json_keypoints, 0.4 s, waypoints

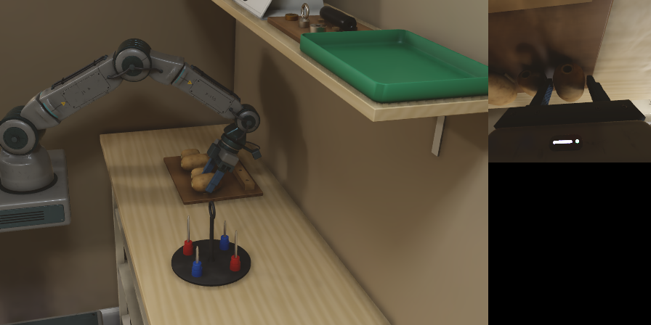R 561 -133 39, -51 0 -86, 2 -100 -1, 64. Camera 181 -1718 875, 27 86 -43, 96 -28 4
{"arm": {"points": [622.0, -132.9, 142.9, 560.1, -91.2, 39.8, 562.0, -175.5, 39.1]}}

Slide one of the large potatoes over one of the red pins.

{"arm": {"points": [622.1, -133.7, 143.2, 560.2, -97.1, 40.2, 561.8, -171.4, 39.6]}}
